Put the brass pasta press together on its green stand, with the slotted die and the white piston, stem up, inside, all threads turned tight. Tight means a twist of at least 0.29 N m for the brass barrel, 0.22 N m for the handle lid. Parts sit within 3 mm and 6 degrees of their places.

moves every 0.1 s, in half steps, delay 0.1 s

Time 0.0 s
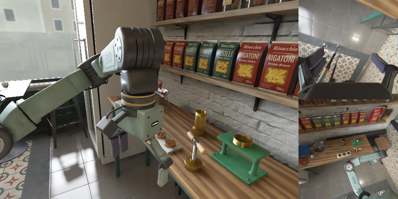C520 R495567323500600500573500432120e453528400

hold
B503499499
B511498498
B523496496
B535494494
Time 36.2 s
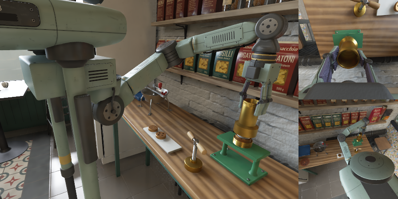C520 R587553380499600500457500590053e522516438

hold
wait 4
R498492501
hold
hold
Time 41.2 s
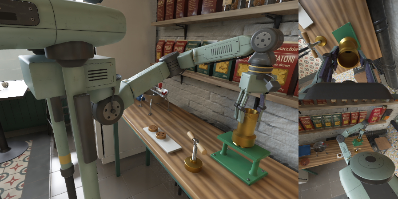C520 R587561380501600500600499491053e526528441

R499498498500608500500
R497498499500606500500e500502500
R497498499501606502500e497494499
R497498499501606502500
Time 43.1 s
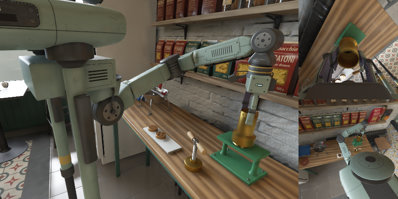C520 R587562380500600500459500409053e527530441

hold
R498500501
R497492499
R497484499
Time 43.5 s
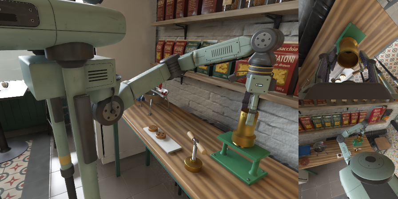C520 R587562380500600500459500409065e527530441

R499466498
R500450500
R500450500
R500468500
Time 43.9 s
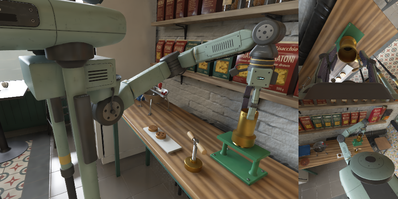C520 R586555380500600500459500409065e527526439

R500484500
hold
hold
hold
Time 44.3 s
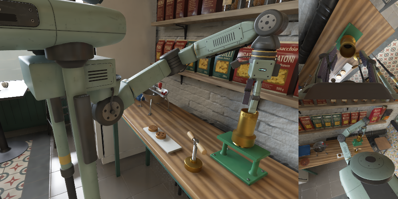C520 R586550380500600500459500409065e527524438

hold
hold
R502502499
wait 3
R496492499500492500483
R485486501500480500500
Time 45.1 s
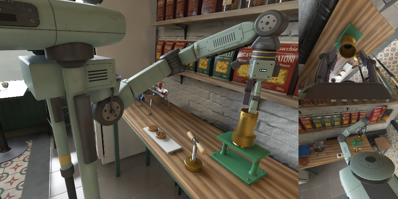C520 R587551380500600500459500409065e527524438

R463490498500460500500
R442502497500440500500
R429518497500418500500
R423528497500402500500
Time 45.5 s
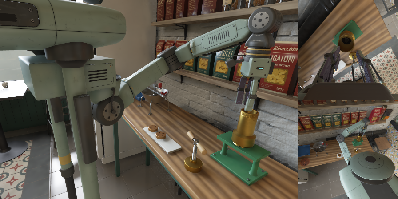C520 R581549380500600500478500402048e523521441

R425534497500396500500
R429538497498394501500e454488533
R434540498499394503500e464500530
R435544497499394503500e472512529
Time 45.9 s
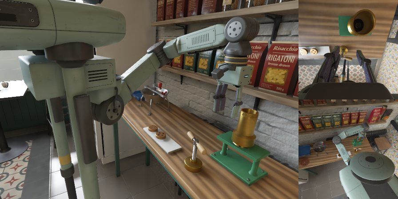C520 R564556379501600501554500416048e512517449

R437546496500396500500e476516528
R437552496500398500500e476520529
R446554498498410501500e486530526
R454556497498424501500e486524522
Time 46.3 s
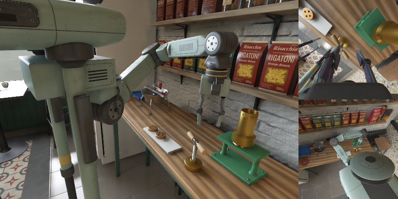C520 R552564378501600501595499468048e506520455

R471544497498448501500
R485528499501470502500
R496514501501486502500
R500506500
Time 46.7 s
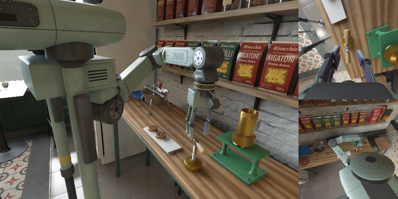C520 R544575378500600500599500517048e503522458

hold
hold
R500508500
R498518501
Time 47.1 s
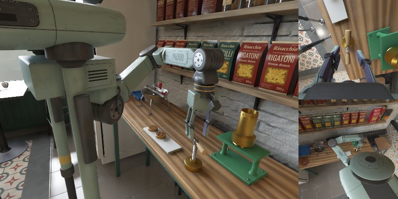C520 R544576377500600500598500519048e503522458

R498534501
R498542501
R500538500
R500526500
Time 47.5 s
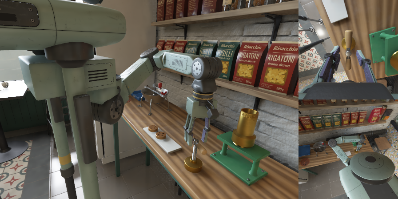C520 R543582378500600500598500519048e504525459

hold
R500504500
hold
R500500500500502500460
R500500500500502500460
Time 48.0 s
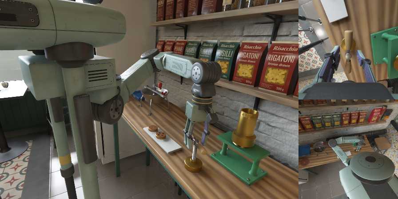C520 R544586378500600500598500519048e505526459

R500500500500500500460
R500500500500500500464
hold
hold
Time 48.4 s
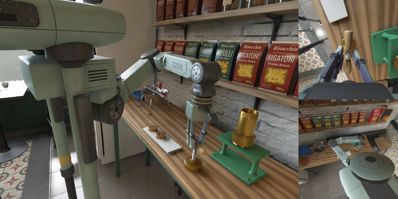C520 R543586378500600500598500518023e505526459

hold
hold
hold
hold
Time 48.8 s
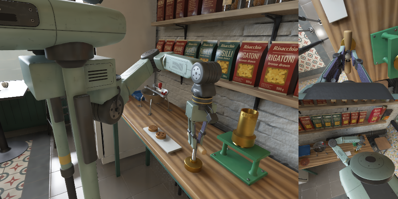C520 R544586378500600500598500518016e505526459

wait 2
R500488500
R500474500
R500450500
R500426500499498498500
R503410501499492498500e490470491
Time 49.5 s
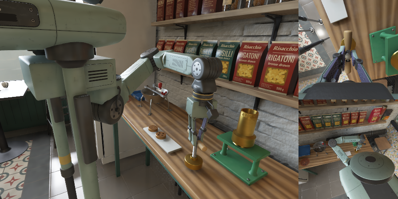C520 R543581378500600500598500518016e504524459

R504402501500484500500e507486489
R511400500500476500500e509482484
R517398500500470500500
R526398502500466500500
